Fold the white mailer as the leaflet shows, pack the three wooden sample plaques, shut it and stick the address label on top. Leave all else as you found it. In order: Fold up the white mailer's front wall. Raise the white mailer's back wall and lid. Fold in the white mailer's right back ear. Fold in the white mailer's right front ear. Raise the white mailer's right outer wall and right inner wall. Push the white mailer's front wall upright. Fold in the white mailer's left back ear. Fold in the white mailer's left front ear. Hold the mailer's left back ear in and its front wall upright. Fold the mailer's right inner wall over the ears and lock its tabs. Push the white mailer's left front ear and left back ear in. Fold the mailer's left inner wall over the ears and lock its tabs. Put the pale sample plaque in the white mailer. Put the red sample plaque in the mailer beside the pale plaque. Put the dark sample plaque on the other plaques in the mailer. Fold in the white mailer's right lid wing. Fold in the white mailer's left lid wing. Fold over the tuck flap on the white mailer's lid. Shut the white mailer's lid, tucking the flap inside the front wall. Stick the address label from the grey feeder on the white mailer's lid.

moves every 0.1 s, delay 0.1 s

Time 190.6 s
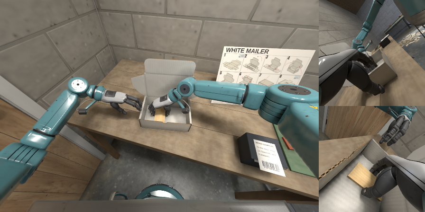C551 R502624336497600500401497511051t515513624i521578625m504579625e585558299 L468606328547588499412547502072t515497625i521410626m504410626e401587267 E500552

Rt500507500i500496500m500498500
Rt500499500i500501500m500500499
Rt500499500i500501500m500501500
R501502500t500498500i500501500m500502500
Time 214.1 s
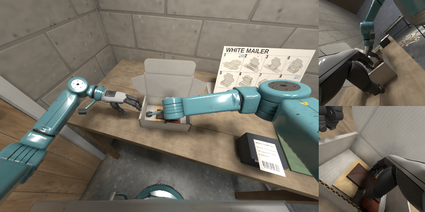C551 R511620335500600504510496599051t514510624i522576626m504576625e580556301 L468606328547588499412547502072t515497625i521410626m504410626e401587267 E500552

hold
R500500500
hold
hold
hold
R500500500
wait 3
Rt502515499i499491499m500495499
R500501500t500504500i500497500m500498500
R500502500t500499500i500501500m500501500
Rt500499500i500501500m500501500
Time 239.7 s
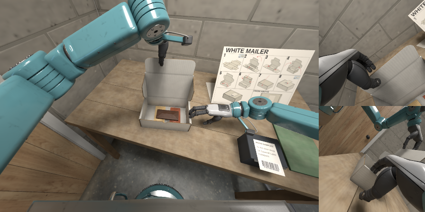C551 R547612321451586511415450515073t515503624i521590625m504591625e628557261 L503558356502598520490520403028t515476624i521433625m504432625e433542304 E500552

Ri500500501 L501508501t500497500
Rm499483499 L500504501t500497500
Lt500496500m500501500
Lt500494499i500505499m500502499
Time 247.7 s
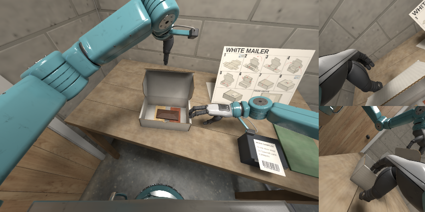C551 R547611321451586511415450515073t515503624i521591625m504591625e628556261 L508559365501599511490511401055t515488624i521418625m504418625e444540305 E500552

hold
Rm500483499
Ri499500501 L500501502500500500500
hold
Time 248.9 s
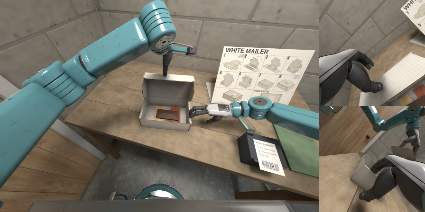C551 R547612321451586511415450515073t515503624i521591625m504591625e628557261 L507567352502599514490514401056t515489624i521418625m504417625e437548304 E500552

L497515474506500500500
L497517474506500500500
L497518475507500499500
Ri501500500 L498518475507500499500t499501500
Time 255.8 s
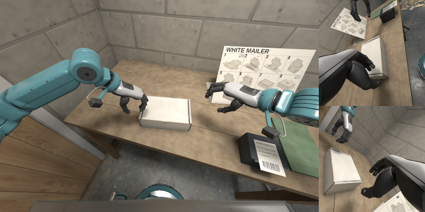C551 R553580319474591533443458571053t515513624i521580625m504581625e637538242 L474590318490599496406489467038t515479624i521427625m504424625e393558283 E500552

L483496498501518499500t500499500i500501500m500501500
L483496499501518499500m500501500
L489498500501512499500t501489498i500507499m500505499
L496500500t500499500i500501500m500501500
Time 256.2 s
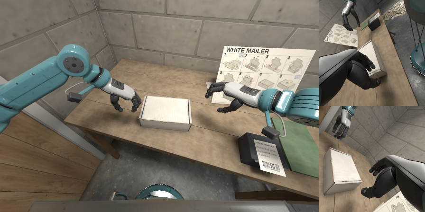C551 R553580319474591533443458571053t515513624i521580625m504581625e637538242 L468588317491600499401491489034t515477624i521429625m504427625e391557280 E500552

Lt500497500i500502500m500501500
Lt499505501i500497501m500500501
hold
hold
hold
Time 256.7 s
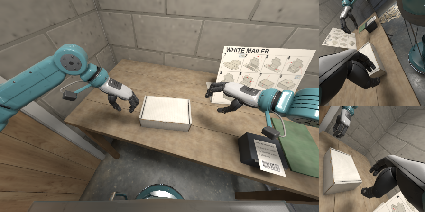C551 R553580319474591533443458571053t515513624i521580625m504581625e637538242 L467588317491600500401491493030t515475624i521430626m504430625e390557280 E500552

R500500499 L500500499t500501500
L500500498
hold
hold
hold
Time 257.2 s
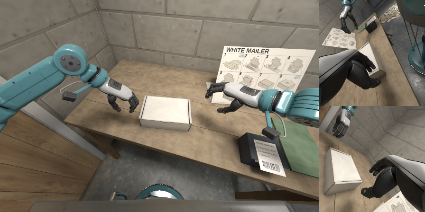C551 R553580319474591533443458571053t515513624i521580625m504581625e637538242 L467588317491600500401491493031t515476624i521430626m504430625e390557280 E500552

B497500500
B489500498
B476499496
L500499498 B463499494
B452499492
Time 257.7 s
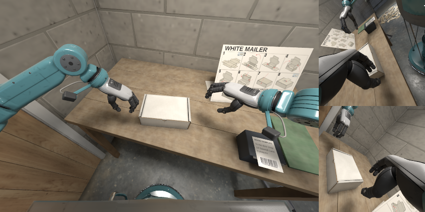C552 R553580319474591532443458571053t515513624i521580625m504581625e637538239 L467589317491600500401491493031t515476624i521430626m504430625e390557277 E500552

B444498490
B440498489
B438498490
B439499490
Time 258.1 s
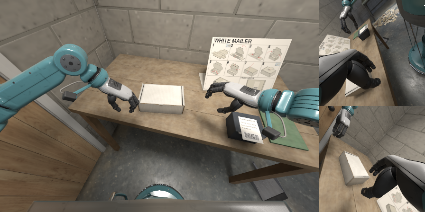C551 R553580319474591533443458571053t515513624i521580625m504581625e637538242 L467588317491600500401491493031t515476624i521430626m504430625e390557280 E500552

B444499490
B452499492
B462499494
B474499495
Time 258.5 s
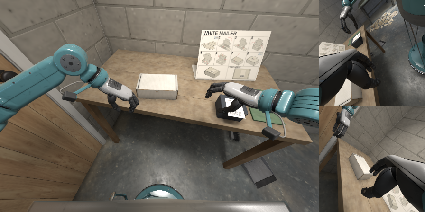C551 R553580319473591533443458571053t515513624i521580625m504581625e637538241 L467588317491600500401491493031t515476624i521430626m504430625e390557279 E500552

B487499497
hold
hold
R499500501
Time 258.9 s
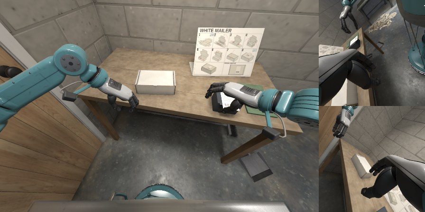C551 R553580319474591533443458571053t515513624i521580625m504581625e637538242 L467588317491600500401491493031t515476624i521430626m504430625e390557280 E500552

hold
hold
hold
R502501501501501500500t500501500
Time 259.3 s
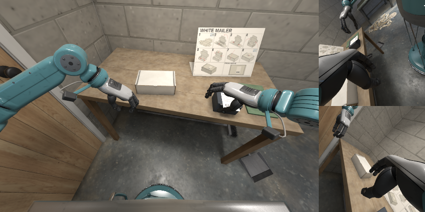C551 R553580319474591533443458571053t515513624i521580625m504581625e637538242 L467588317491600500401491493031t515476624i521430626m504430625e390557280 E500552

R511504505504507501500t500503500i500498500
R521508509508512502500t501509500i500495500m500498500
R527510510510515502500t500501500i500499500m501500500
R527510509510516502500t501509499i500494499m500496500
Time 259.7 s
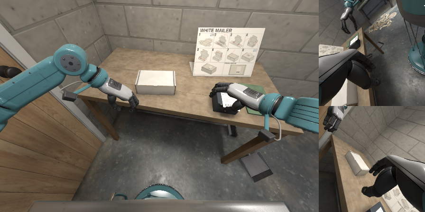C551 R559582322476587542452452573046t515518624i521577625m504580625e637538240 L467588317491600500401491493031t515476624i521430626m504430625e390557280 E500552

R526509507510516502500t500499500i500498500m500498500
R525509505511515502500t500502500i500498500m500499500
R524509503511515502500t500510498i500493499m500497499
R522509500511516502500t500501500i500498500m500496500
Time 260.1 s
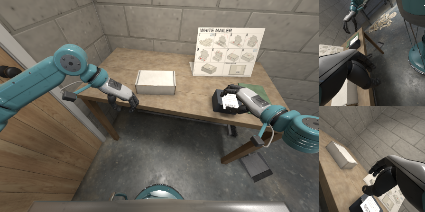C551 R570586325485579559471439574041t515520624i521575625m504578625e638539235 L467588317491600500401491493031t515476624i521430626m504430625e390557280 E500552

R519509497511516502500
R516509494511516502500t500500501i500499500m500500501
R514509490511515502500t501511499i499492499m500498500
R512510486510515502500t500501500i500498500m500496500
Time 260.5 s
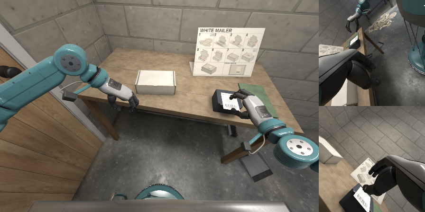C551 R578589324498569573490427568034t516524624i521571625m504575625e637541236 L467588317491600500401491493031t515476624i521430626m504430625e390557280 E500552

R509510482510516502500t500503500i500498500
R507511480510516502500t499496501i500502501m500499500
R509516487509514501500t499499500
R511523498507511501500t499498500m500498500e490523524
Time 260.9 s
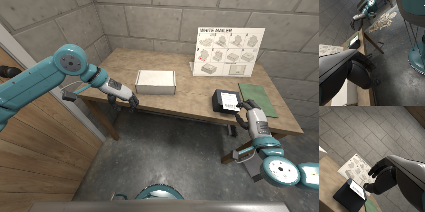C551 R583593317512557581506418557029t515526624i521569625m504571625e636548242 L467588317491600500401491493031t515476624i521430626m504430625e390557280 E500552

R509534510504507501500
R506540516502503500500
R503529512
hold
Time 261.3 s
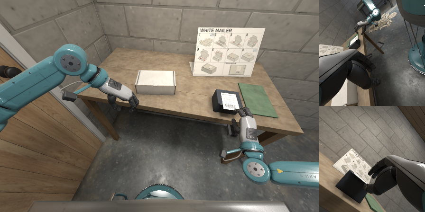C551 R587607321518552583511415551029t515525624i521569626m504569625e631558252 L467588317491600500401491493031t515476624i521430626m504430625e390557280 E500552

R500501500
hold
hold
R502500508t500501500i500498500
R504500517t501505499i500495499m500499500
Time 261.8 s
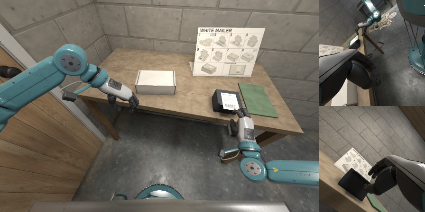C551 R587608322519553583511415552029t515525624i521569626m504569625e630560253 L467588317491600500401491493031t515476624i521430626m504430625e390557280 E500552

R505501521t500501500i500498500m500500501
R506501521500499500500t500504499i500497499m500498499
R506501520t500498501i500501500m500499500
R505500519t500503500i500497500m500498500
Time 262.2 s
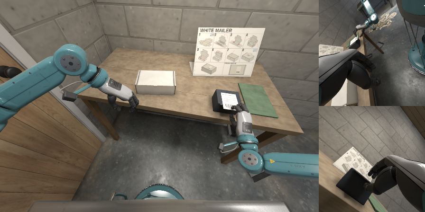C551 R589608329518553583511415552024t515528624i521566625m504568625e630559255 L467588317491600500401491493031t515476624i521430626m504430625e390557280 E500552

R503500512t501507499i500495499m500498500
Rt500499500i500501500m500499500
R500500500
Rt499499501i500500501m500498500
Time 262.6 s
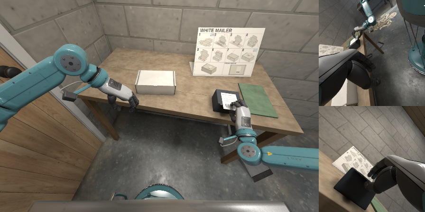C551 R590609335518553583511415552020t516530623i521564625m504566625e629559256 L467588317491600500401491493031t515476624i521430626m504430625e390557280 E500552

Rt500502501m500496501
Rt500504500i500496500m500496500
Rt500505500i500495500m500495500
Rt500505500i500495500m500494500
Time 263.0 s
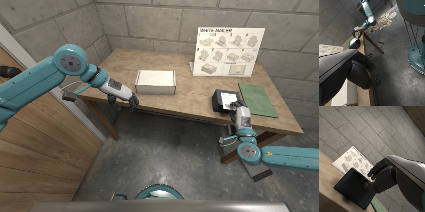C551 R590608335518553583511415552017t515531624i521563625m504563626e629559256 L467588317491600500401491493031t515476624i521430626m504430625e390557280 E500552

Ri500495500m500495500
Rt500504500i500495500m500495500
Rt500504500i500495500m500494500
Rt500504500i500495500m500495500
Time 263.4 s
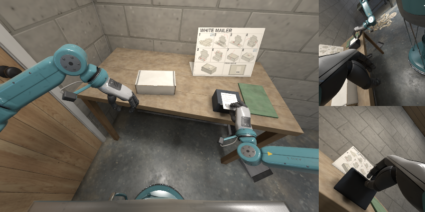C551 R590609335518553583511415552005t515536624i521556626m504556626e629559256 L467588317491600500401491493031t515476624i521430626m504430625e390557280 E500552

Rt500501500i500498500m500499500
Rt500505498i500497498m500498498
Rt501510496i500494497m500496497
Rt501513495i499492496m500495497
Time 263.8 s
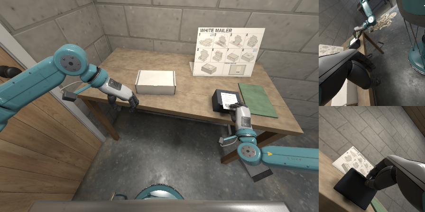C551 R590608335518553583511415552002t515537625i521554626m504555626e629559256 L467588317491600500401491493031t515476624i521430626m504430625e390557280 E500552

hold
Rt501509497i499491497m501494497
Rt501508497
hold
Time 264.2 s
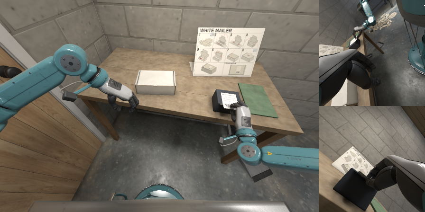C551 R590608335518552583511415551000t515541623i520554625m504554625e629559256 L467588317491600500401491493031t515476624i521430626m504430625e390557280 E500552

hold
R499492498
R499482495e506488494
R498469491e510481488
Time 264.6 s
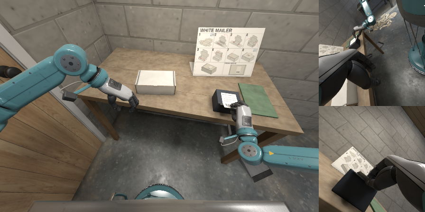C552 R590605334518553583511415552000t515541623i520551625m505552624e630557255 L467588317491600500401491493031t515476624i521430626m504430625e390557279 E500552

R498458489e512478482
R498451492t501509497i500494497m500498499e512476479
R499451497500499500500
R500468499
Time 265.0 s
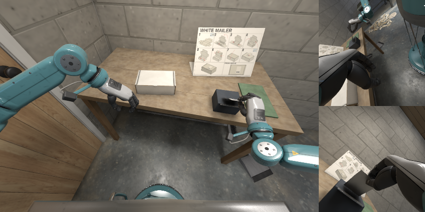C551 R589588331518553583511415552000t515541623i521552625m505552624e634550249 L467588317491600500401491493031t515476624i521430626m504430625e390557280 E500552

R500488499
hold
hold
hold
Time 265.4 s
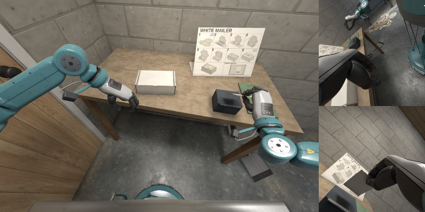C551 R589583331517553583511415552000t515541623i521552625m505553624e635546245 L467588317491600500401491493031t515476624i521430626m504430625e390557280 E500552

hold
hold
R500501501
hold
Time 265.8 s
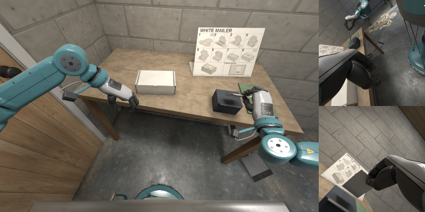C551 R589583331517553583511415552000t515541623i521552625m505553624e635546246 L467588317491600500401491493031t515476624i521430626m504430625e390557280 E500552

R500500501
hold
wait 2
B504501500
B513503498
